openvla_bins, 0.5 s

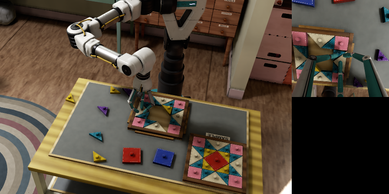R -21 58 1550, -4 72 69, -80 -44 41, 22, tips 0 -17 199, 15 8 199, -15 9 200. Base. Camera 1992, 5 -72 -69

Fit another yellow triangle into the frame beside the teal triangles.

42 102 140 129 114 116 32 128 128 128 128 128 128 128 128 128 128 128 128
